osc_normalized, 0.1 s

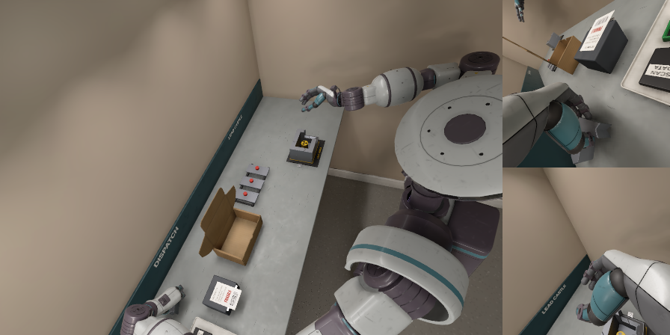R 611 -427 366, 71 45 -54, 53 -85 1, 43, tips 22 26 153, 34 90 154, 9 89 155. L 671 608 37, 34 8 -94, 6 99 11, 26, tips 22 -36 153, 34 -84 155, 8 -80 154. Base. Camera 89 480 1204, 48 -42 -77, -79 -59 -17

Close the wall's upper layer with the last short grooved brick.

[0.000, 0.000, 0.000, 0.000, 0.000, 0.000, 0.28, 0.000, 0.000, 0.000, 0.000, 0.000, 0.000, 0.000, 0.000, 0.000, 0.000, 0.002, 0.004, 0.000, 0.000, 0.000, 0.83, 0.000, 0.000, 0.000, 0.000, 0.007, -0.001, 0.000, 0.000, 0.000, 0.000, 0.000, 0.000]
